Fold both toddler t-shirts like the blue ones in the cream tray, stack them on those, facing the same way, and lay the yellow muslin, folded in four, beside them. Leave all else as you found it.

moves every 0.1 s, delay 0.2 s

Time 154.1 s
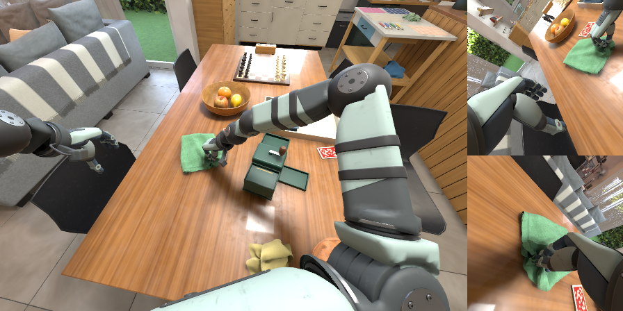C553 R481633349500600501413499550000t512536605i518541605m506544605r489538602e554541314 L418587315500600500500500400066t512500604i517422605m503421605r489421602e384541235 E485552

R501497499t501474500i500525501m501521500r499528500
R501497499t501468500i499522499m501519500
R502496499t500480500i500514499m500513500r501510498
Rt500492499i500506499m500507500
R501497499499500500500
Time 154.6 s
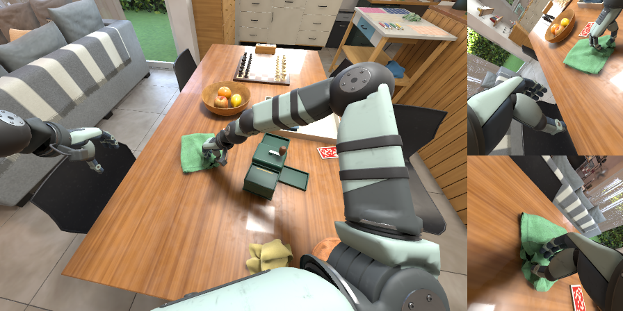C553 R481632348500600500413499550041t513512605i518566606m504565605r488568603e554540313 L418587315500600500500500400066t512500604i517422605m503421605r489421602e384541235 E485552

R501497499t500501500m500501500r501501500
R501496499
hold
hold
hold
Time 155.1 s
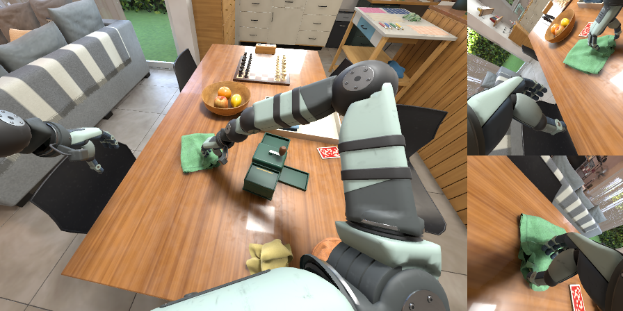C553 R481630348500600500413500550049t513509604i518570605m503570605r490570602e555540313 L418587315500600500500500400066t512500604i517422605m503421605r489421602e384541235 E485552

R502491500500501500500
R502481500501502499500e504492495
R503475500501504499500
R503473500500505500500
R503477504500505500500
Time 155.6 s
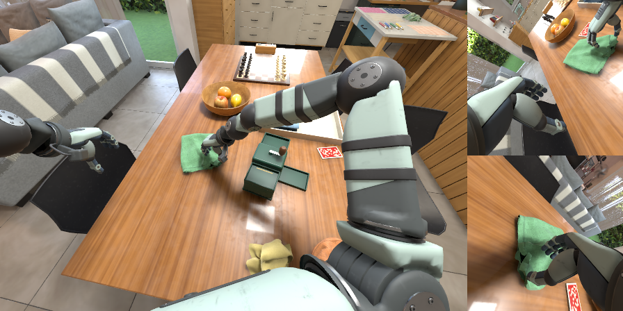C553 R482623348501600500415500553049t513509605i518570605m503570605r490570602e556536311 L418587315500600500500500400066t512500604i517422605m503421605r489421602e384541235 E485552

R503483509500506500500
R502488516500507500500
R502489523500507500500
R502490530500507500500
R501492535501508500500
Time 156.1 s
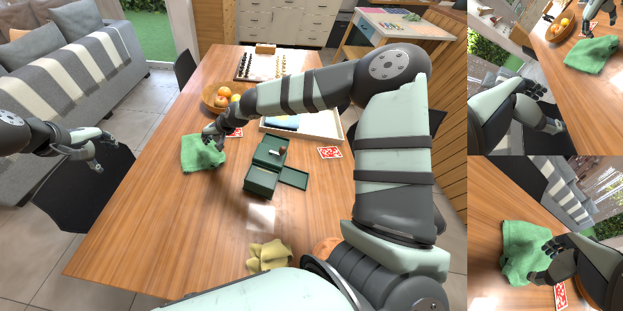C553 R482615354500600500421500561049t513509605i518570605m504570605r490570602e556533308 L418587315500600500500500400066t512500604i517422605m503421605r489421602e384541235 E485552

R500494537501508500500
R500496536500507500500
R501497530500506500500
R501499523501504500500
R501499512501502500500
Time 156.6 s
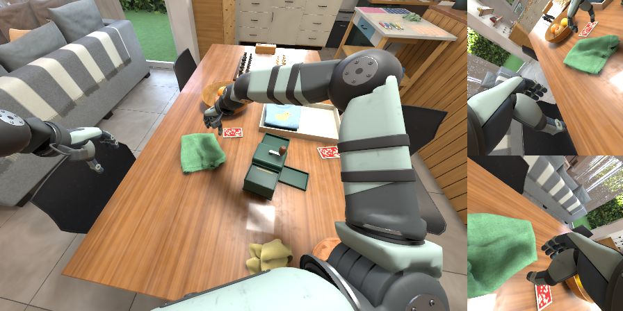C553 R483612372500600500430501571049t513509605i518570605m503570605r490570602e548537311 L418587315500600500500500400066t512500604i517422605m503421605r489421602e384541235 E485552

hold
hold
hold
Rt500502500i500498500m500498500r500498500 L504502508t500498500i500502500m500502500r500502500
R501500500500501501500t500505500i500495500m500495500r500495500 L507504519500501500500t500495500i500506500m500505500r500505500
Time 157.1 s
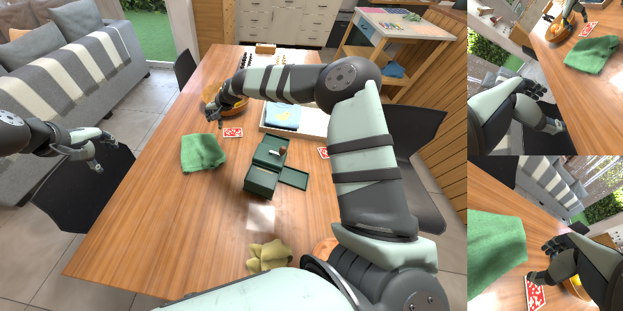C553 R483612377501600500432500573049t513509605i518570605m504570605r490570602e547538312 L418587315500600500500500400066t512500604i517422605m503421605r489421602e384541235 E485552

R501501501499502501500m500495500 L510507529500502500500t500492500i500509500m500508500r500509500
R500501501t500501500i500499500m500499500r500496500 L512510535500503500500t500489500i500511500m500510500r500510500
R499501501499502500500t500510499i500495500m500497500 L514512536500503499500t500489500i500505500m500511500r500510500
R499502501499503500500t500501500i500499500m500498500 L514513535501503499500t500496500i500505500m500505500r500505500
R499502501499503500500t500504500i500497500 L514513534t500497500i501503500m500504500r500504500
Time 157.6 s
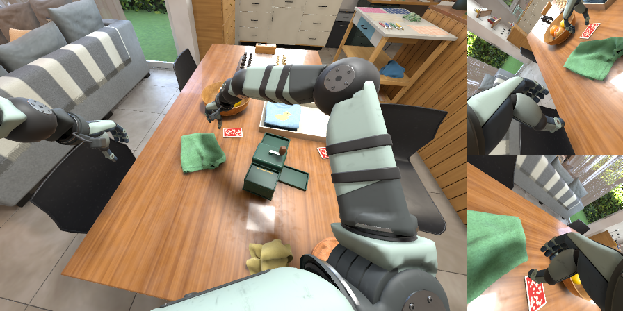C553 R482612378500600499433500575041t513512605i518566605m504566605r490565602e546539312 L422591328500600499497499400048t513491605i517432605m503430605r490430602e389539248 E485552

R498502501499503500500t500498500i500501500 L514514533501502499500t500498500
R498503501499503501500 L515516533500503499500t501487498i500507499m500505499
R498504501499503501500 L514517532500503499500t500499500i500501500m500501500
R498505502499504500500 L515518531501503499500t500501500
R497505502499504500500t500499500 L515518530501503499500e518515528
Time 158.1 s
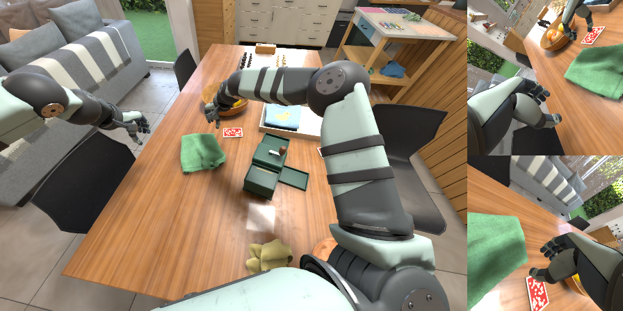C553 R481614379499600497438502578036t513515604i518564605m504564605r490565602e544541313 L429599347502600499492499400032t513482604i518438605m503437605r490435602e399541263 E485552

R496505501499504500500 L515518529501503499500e520517529
R496505502499504500500 L516519527500502499500
R496507502499504501500 L516520527500502499500
R496509502498504501500 L516522526499503499500
R495512503498505500500 L516524525498503499500
